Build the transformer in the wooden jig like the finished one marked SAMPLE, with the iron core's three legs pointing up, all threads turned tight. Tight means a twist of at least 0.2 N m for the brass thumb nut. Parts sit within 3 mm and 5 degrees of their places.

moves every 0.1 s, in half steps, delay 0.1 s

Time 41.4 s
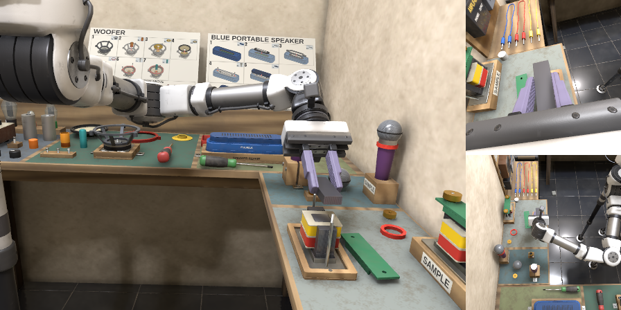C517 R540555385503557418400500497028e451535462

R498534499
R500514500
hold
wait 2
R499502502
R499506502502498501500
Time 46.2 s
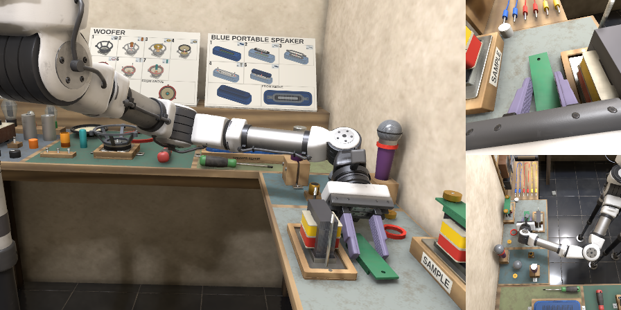C517 R559580380500555417400494495036e470546452

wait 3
R500474500
R497446501
R489418503
R475410507
R457412510501502498500
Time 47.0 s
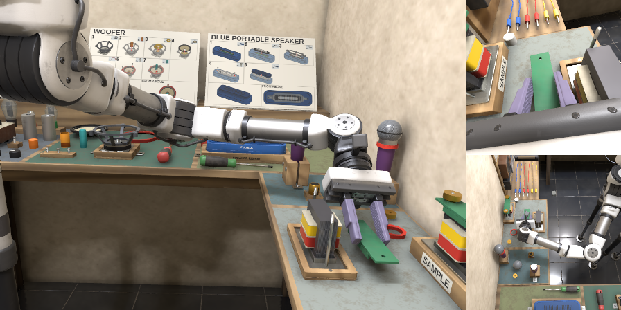C517 R558571380500555417400494495036e470542454

R441424514499504497500
R431440515500504496500e443474527
R428458516501504498500
R445486512501504498500
R466510506
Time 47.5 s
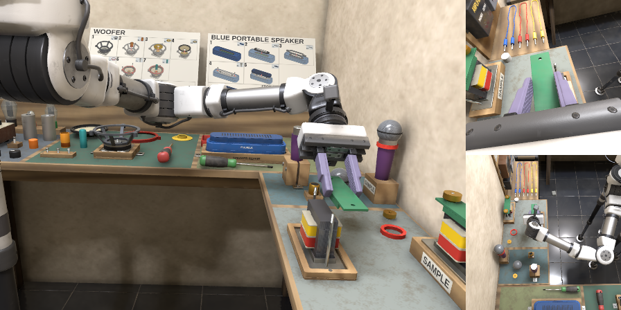C517 R544554383500557418400496497036e458534461

R487516502
R496508502
hold
hold
hold
R501506498
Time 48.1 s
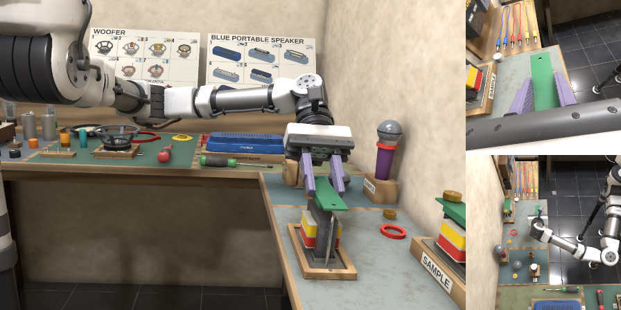C517 R539555384499556417400497499036e454536461

R501512498
R501514498
R500510500
R500510500
R500510500
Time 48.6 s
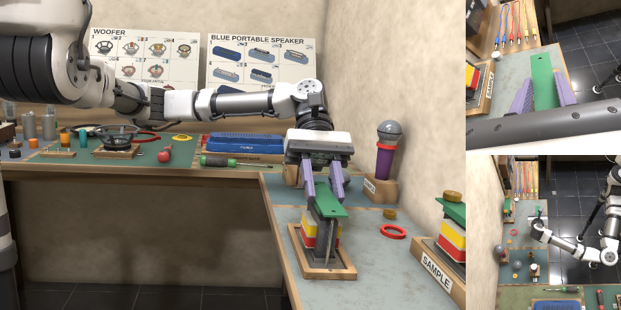C517 R540558384499556417400497499036e454537461

R500506500501500503500
hold
R500500500500500500500
hold
hold
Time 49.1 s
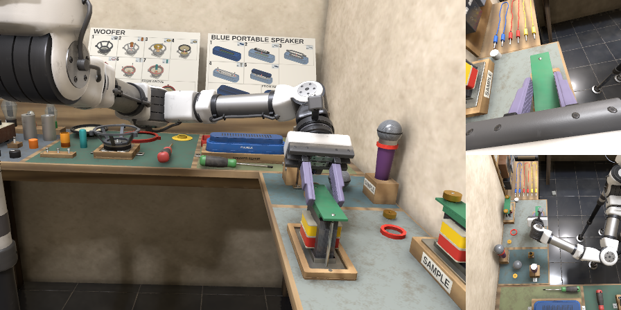C517 R540559384499557418400496499036e454537460

R500504500
R500508500
R500512500
R500512500
R500510500
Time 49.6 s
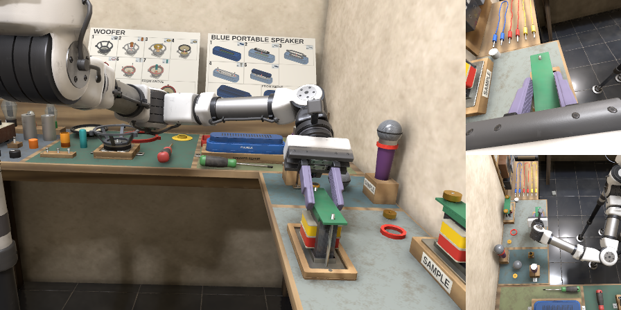C517 R540561384499557417400496498036e454538460

R500508500
hold
hold
hold
R500502500502500501512
hold
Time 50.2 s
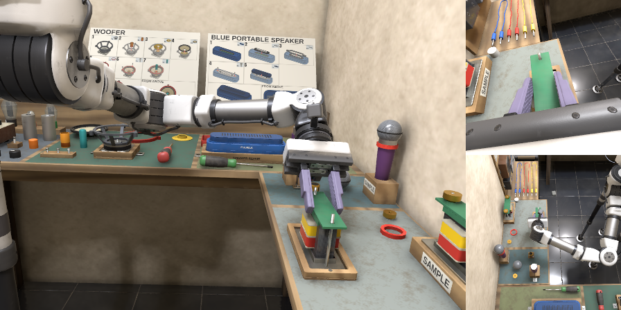C517 R540562384499556417400496498036e453539460

hold
hold
hold
hold
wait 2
R500468512
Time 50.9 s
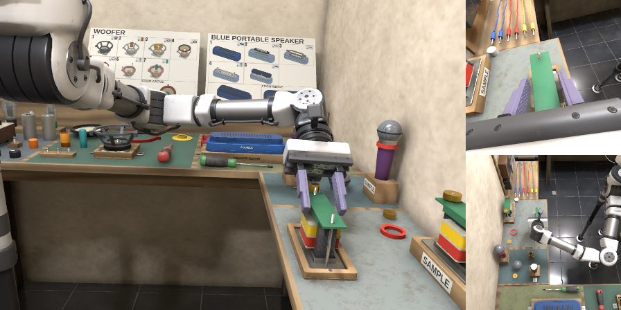C517 R540563384499557418400496498048e454539460

R502440524501496498500
R508428542505486499500
R515442550509474501500
R522466554511466502500
R522490550512464503500
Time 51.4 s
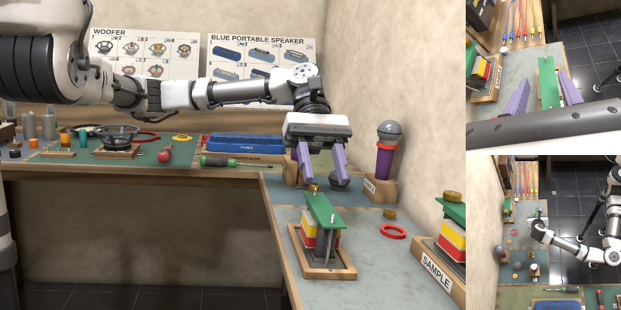C517 R541551391506560420401496489048e451531463

R521504547512464503500
R522508545514462504500
R522510545513462505500
R520510544513462505500
R519510546512462507500
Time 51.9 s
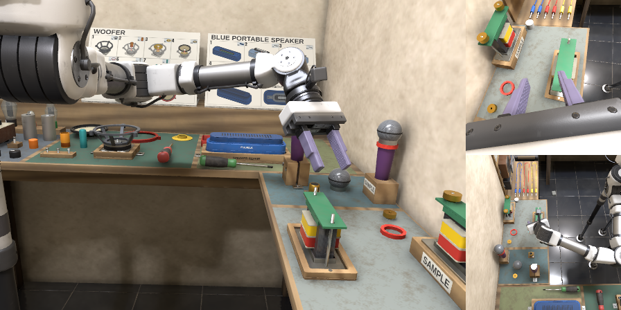C517 R547550403528569433409497458048e443523465

R519510546512464507500
R519508546512464507500
R519508546511464509500
R517508547511462509500
R516510549510462510500
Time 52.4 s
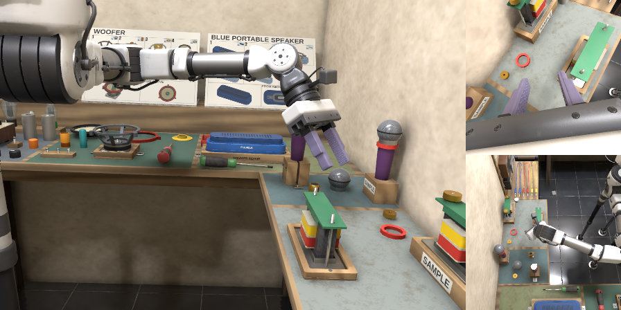C517 R552553414542577452428497431048e439513467

R517510550510460510500
R517510550509460512500
R518510552508458514500
R517510554508456514500
R518510557507454516500
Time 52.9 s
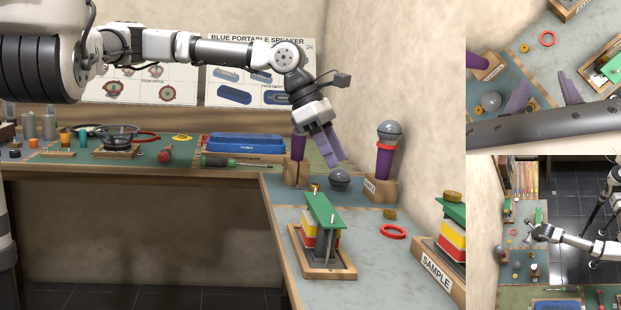C517 R557555427546585475456498410048e441501466

R517510558504452516500
R518510561503450518500
R518512564502448520500
R520512569501444522500
R519514571500438523500
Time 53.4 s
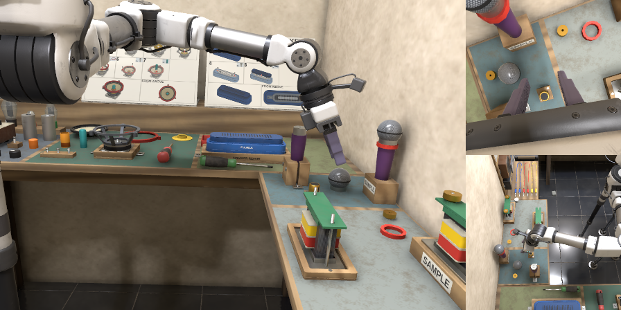C517 R561558442539592497497498400048e450492464

R520514577497434526500
R521514579492430525500
R522516582488426525500
R524518579486426524500
R523520576483428520500
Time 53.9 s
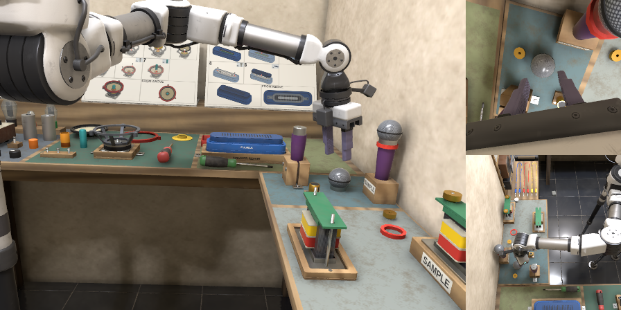C517 R567562461516598508553498415048e467490459

R523526569483434518500
R514540547488454512500
R508552523494478506500
R501540505500494500500
hold
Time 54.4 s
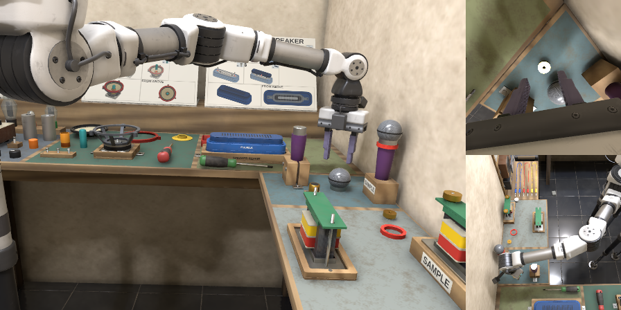C517 R571570474500600499586500449048e484500453

hold
hold
hold
R503516502
R506532501
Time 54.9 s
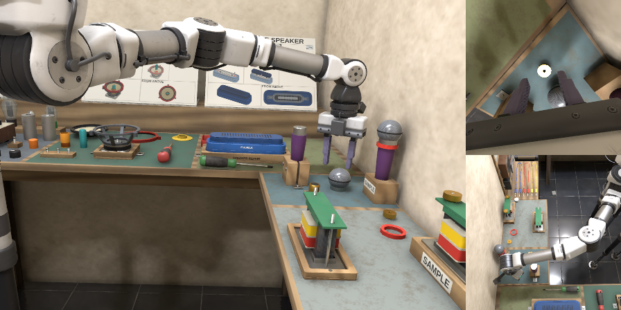C517 R571572475500600500586500449048e483501453

R506540501
R504534500
R500528500
R500524500
R500514500
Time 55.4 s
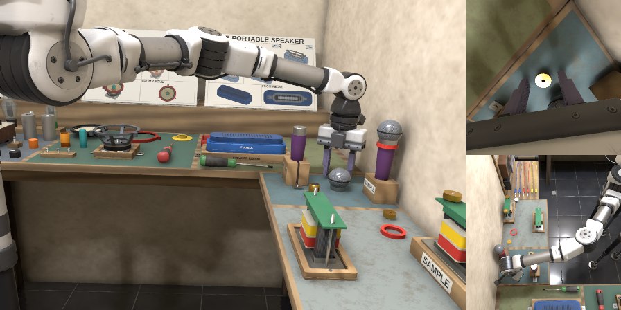C517 R572580475500600500586500449048e485505452

hold
hold
R500500500501500503460
R500500500499500502460
R500500500500500500460
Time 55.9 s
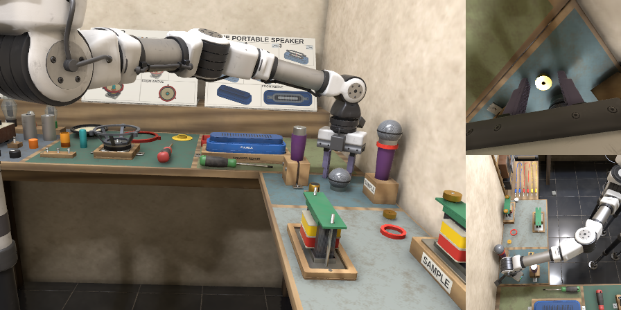C517 R572582475499600500586501449048e486506452

hold
hold
R500500500500500500464
hold
hold
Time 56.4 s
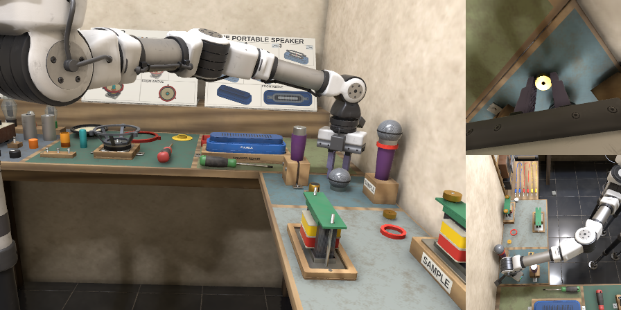C517 R572582475500600500586500449024e486506452

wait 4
R500470500
R501438498
R499406495500498500500
R492402482500496500500
R480422451500488500500
R466454420500480500500
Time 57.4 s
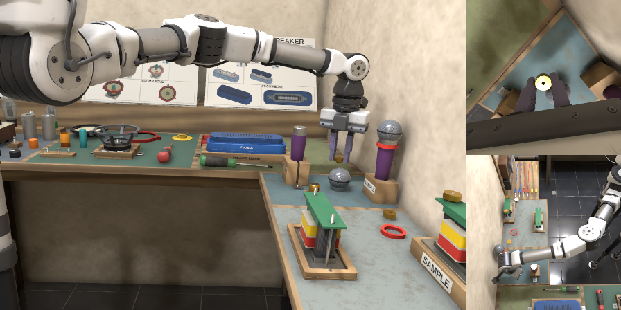C517 R572566473500600500587500450024e483497453

R458476401497474501500
R456484396497472501500
R457488394497470501500
R457488394497472501500
R455488395497472501500e473472503
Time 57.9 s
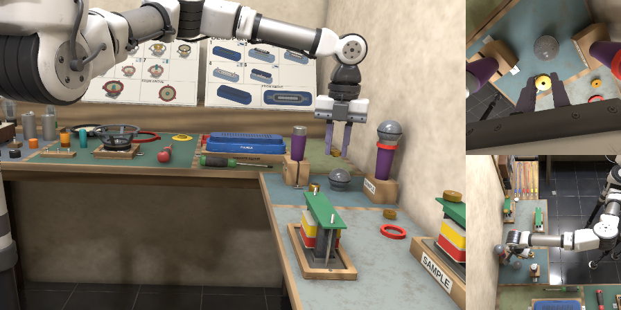C517 R562558451500600501595500469024e472485456

R455486395497472501500e476484505
R456488393500472500500e483486502
R457488394500472500500e488502505
R457488394497472501500e495500501
R456486396497472501500e501508503
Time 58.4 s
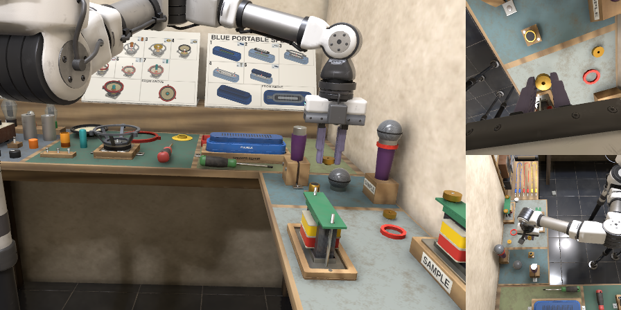C517 R550555425501600501600500493024e466480457

R459486400499472502500e509508501
R462490406499474502500e514502496
R473506431497482501500
R483520458498490499500
R492520482
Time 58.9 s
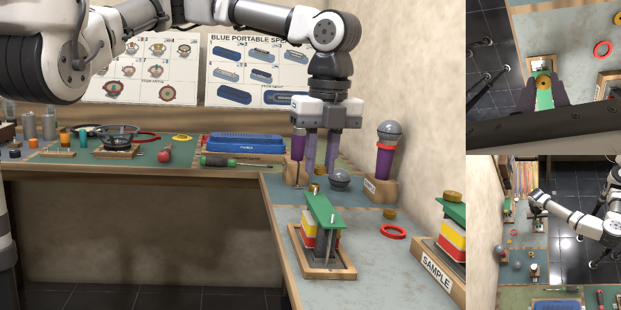C517 R540553402500600500599500515024e468480456

R497510494500498500500
hold
hold
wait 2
R501504503
R502508504501500503500
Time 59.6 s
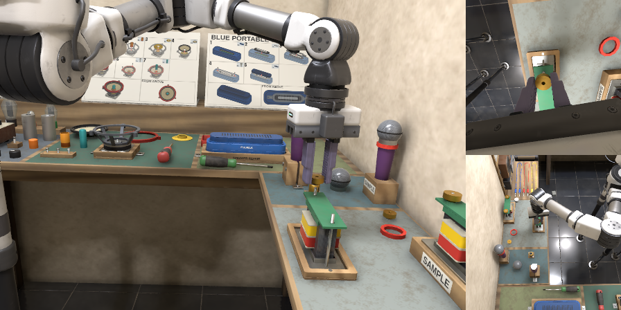C517 R539556399500600500599500517024e469481456

R501512503
R500512500
R500512500
R500510500
hold
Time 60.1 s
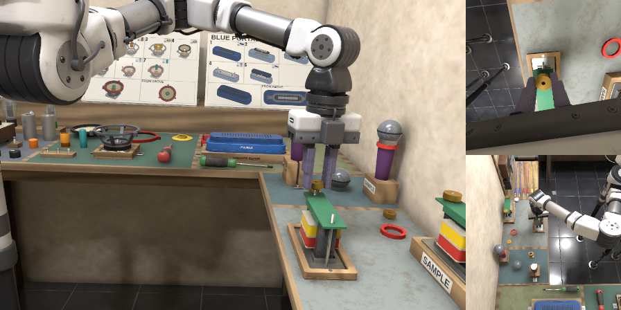C517 R539559400499600500599501517024e470482456

hold
R500500500
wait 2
R500502500500484500500
R500504500500470500500
R500506500500462500500
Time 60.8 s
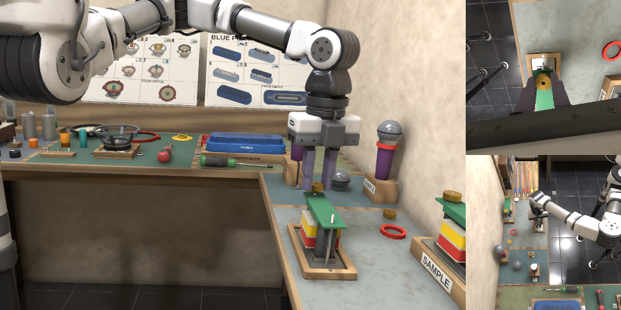C517 R539559400499600500597501524024e470482456

R500506500500462500500
R500504500500460500500
R500504500500470500500
R500504500500522500500
R500504500500580500500
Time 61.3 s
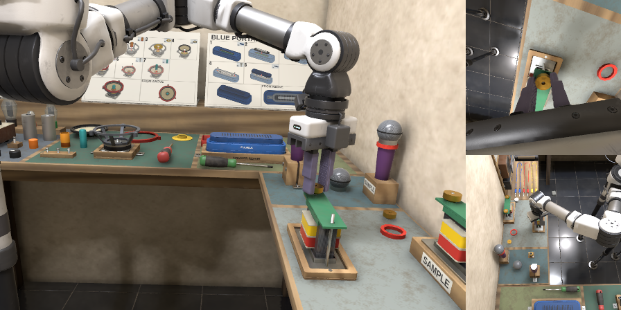C517 R539560400499600500587501550023e470480455

R500504500500614500500e500534512
R500504500500622500500
R500504500500624500500
R500504500500624500500
R500504500500622500500
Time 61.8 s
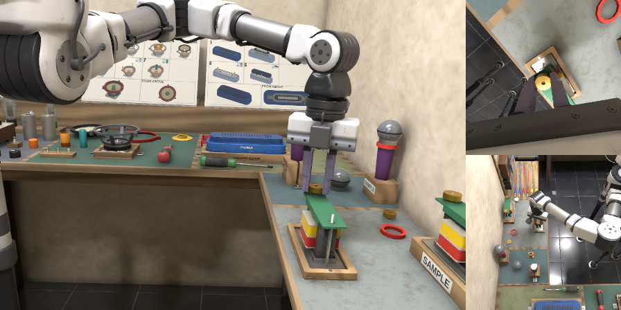C517 R539560400499600501590501457023e470486457

R500504500499622502500
R500504500499624502500
R500504500498624499500e499530506
R500504500498624499500
R500504500499622502500
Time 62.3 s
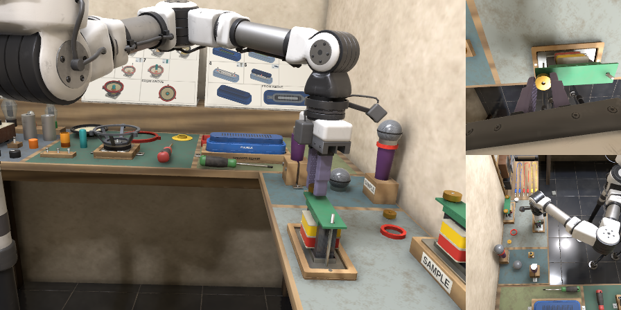C517 R539560400500600500508500400023e470491458

R500504500499622502500
R500504500499622502500
R500504500500624500500
R500504500499624502500
R500504500499624502500
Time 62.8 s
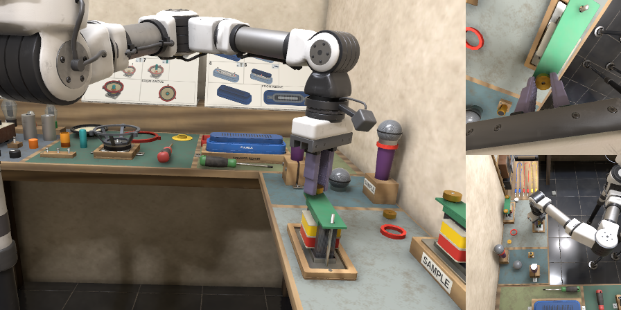C517 R539560400500600501418500443023e470496459

R499504502499622502500e501522503
R499504502499622502500
R500504500499624502500
R500504500499624502500
R500504500499624502500
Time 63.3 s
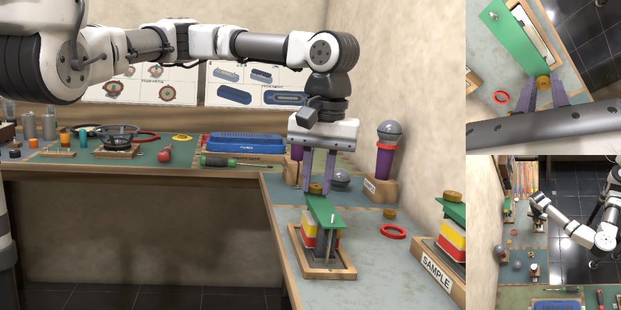C517 R539560400499600501410499543023e471500459

R500504500500622500500
R500504500500622500500
R500504500499622502500
R500504500499624502500e502520501
R500504500500624500500
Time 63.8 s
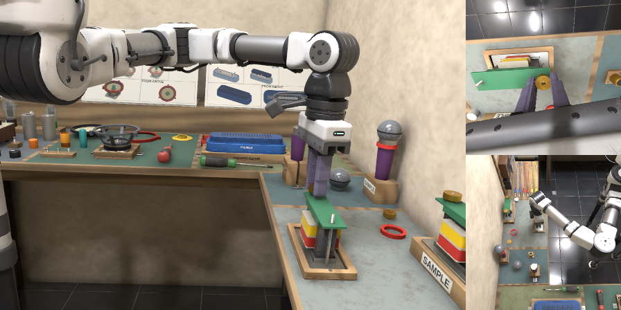C517 R539560400499600500491500600023e471502460

R500504500500616500510
R500504500500576500500
R500504500499534502500
hold
hold
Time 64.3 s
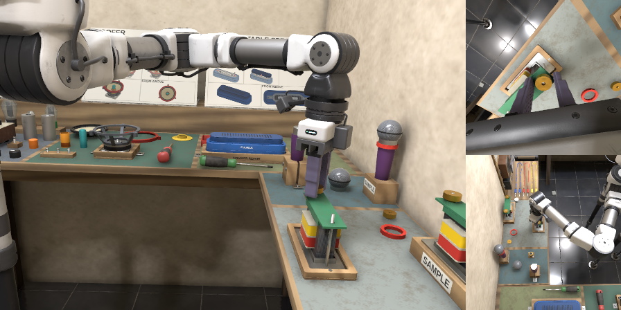C517 R539561400499600500554500584033e471505460

hold
R500500500500454500500
R500500500501406498500
R500500500501380498500
R500500500500380500500
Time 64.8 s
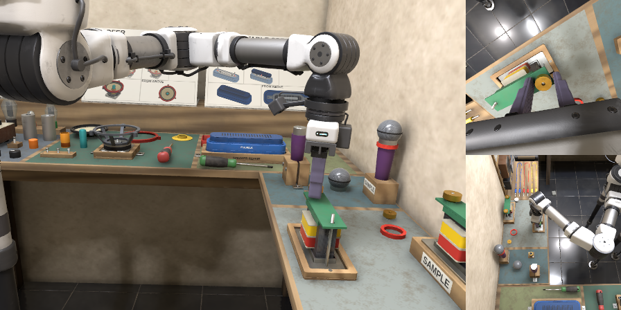C517 R539561400499600500516500599033e471504460

R500500500500380500500
R500500500500380500500e500498500
R500500500500380500500
R500500500500380500500
R500500500500378500500
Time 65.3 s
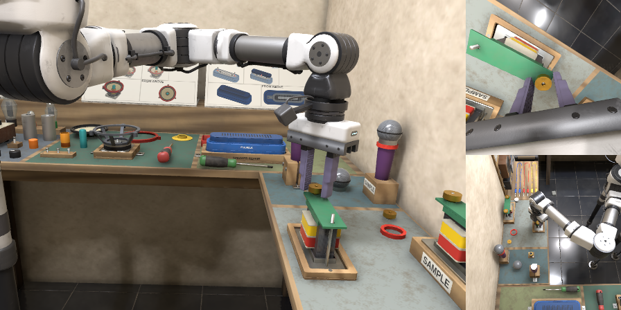C517 R539561400499600500423499564033e471502460

R500500500500378500500
R500500500500380500500
R500500500500380500500
R500498500500380500500
R500498500500380500500
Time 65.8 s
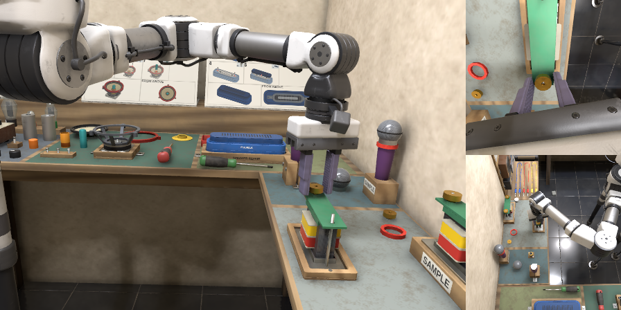C517 R539561400499600500406499465033e471499459

R500500500500380500500
R500500500500380500500
R500500500500378500500
R500500500500378500500
R500500500500380500500
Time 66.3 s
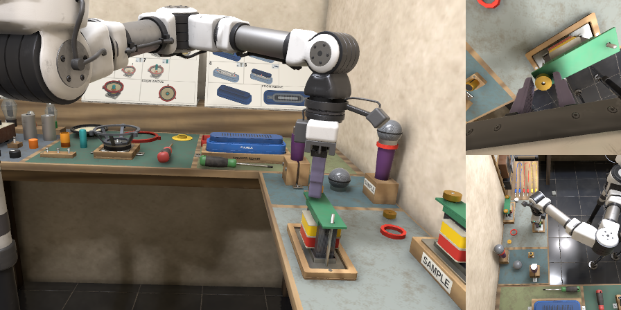C517 R539561400499600500484500401033e470494459

R500500500500380500500
R500500500502380501500
R500500500502380501500e499484497
R500498500500380500500
R500500500500378500500
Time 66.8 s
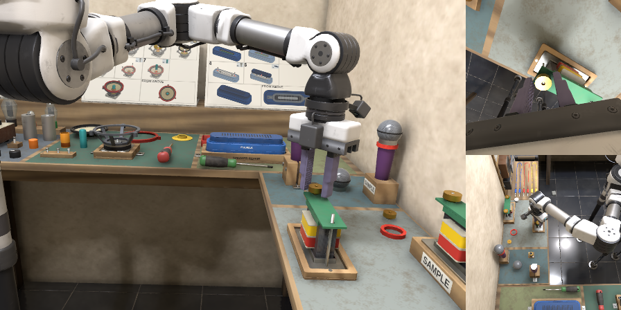C517 R539561400499600500577501436033e470489458

R500498500500378500500
R500500500502380501500
R500500500502380501500
R500500500500388500500
R500500500500426500500
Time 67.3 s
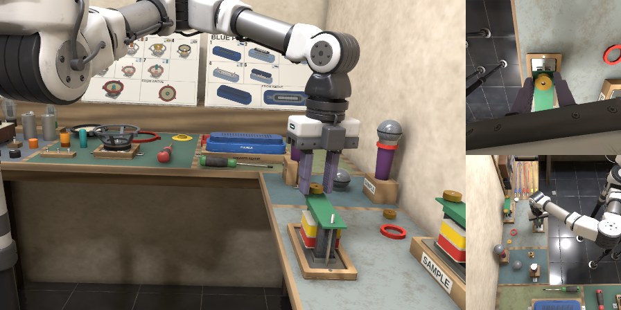C517 R539561400499600500594501535033e470483456

R500500500500468500500
hold
R500500500500500500467
hold
hold
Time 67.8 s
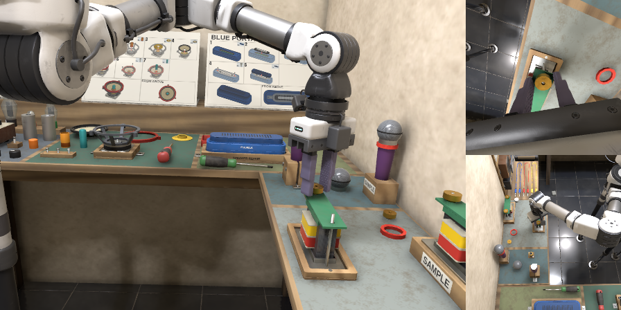C517 R539561400499600500583501555033e470480455

hold
hold
hold
R500500500500548500500
R500500500500594500500e498528511
R500500500500618500500
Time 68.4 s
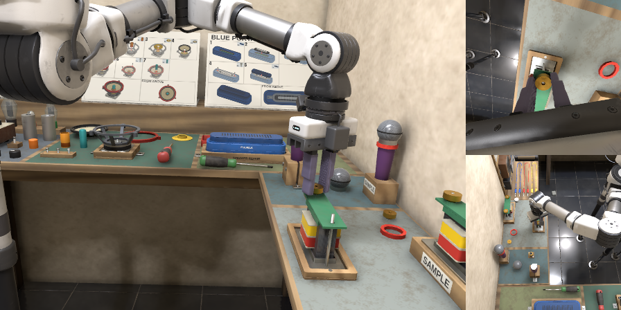C517 R539561400499600500593501537025e470481455

R500500500498620499500
R500500500498620499500
R500500500500620500500
R500500500500620500500
R500500500500622500500
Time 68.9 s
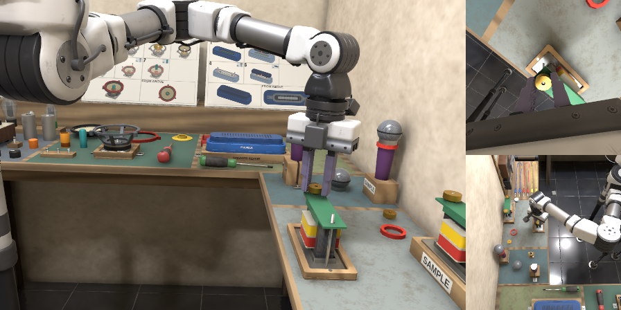C517 R539561400499600501579501439025e470488457

R500500500500622500500e501528505
R500500500500620500500
R500500500499620502500
R500500500499620502500
R500500500498622499500
